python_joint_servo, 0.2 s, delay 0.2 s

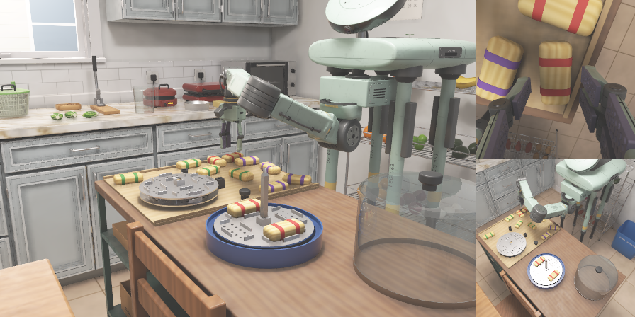R joints -9 111 73 121 64 93 -131, 431 -319 70, 1 0 -100, 26 -96 0, 54. Torso joints 586. Base. Camera 1238 951 417, -53 -81 -26, -84 55 0
arm.servo_j([-0.153, 1.939, 1.277, 2.113, 1.110, 1.620, -2.292])
arm.gripper.move(0.054)
torso.move(0.586)
base.move(0.000, 0.000, 0.000)

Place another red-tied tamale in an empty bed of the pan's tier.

arm.servo_j([-0.155, 1.913, 1.333, 2.151, 1.161, 1.573, -2.304])
